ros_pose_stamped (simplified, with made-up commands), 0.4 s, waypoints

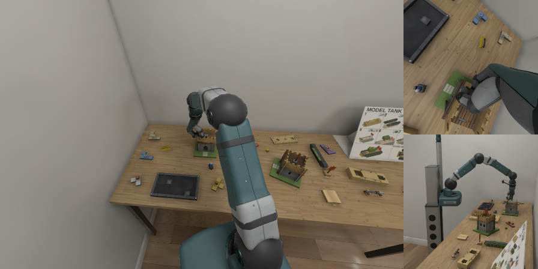R 610 14 915, -29 -52 -81, 42 69 -59, 0, tips 35 36 106, 20 35 106, 6 43 74. Base. Camera 19 154 1552, 68 -17 -71, -24 -97 0
pose: {position: {x: 0.6103, y: 0.0145, z: 0.9151}, orientation: {x: -0.256, y: -0.916, z: 0.302, w: 0.072}}
gripper: {position: 0.0000}
thumb: {thumb_x: 0.0346, thumb_y: 0.0361, thumb_z: 0.1060}
index: {index_x: 0.0196, index_y: 0.0346, index_z: 0.1056}
middle: {middle_x: 0.0063, middle_y: 0.0433, middle_z: 0.0740}
base: {forward: 0.0000, left: 0.0000, turn_left: 0.000}

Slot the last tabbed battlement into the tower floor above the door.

pose: {position: {x: 0.6114, y: 0.0141, z: 0.9086}, orientation: {x: -0.256, y: -0.916, z: 0.302, w: 0.072}}
gripper: {position: 0.0001}
thumb: {thumb_x: 0.0320, thumb_y: 0.0370, thumb_z: 0.1055}
index: {index_x: 0.0197, index_y: 0.0350, index_z: 0.1059}
middle: {middle_x: 0.0062, middle_y: 0.0433, middle_z: 0.0739}
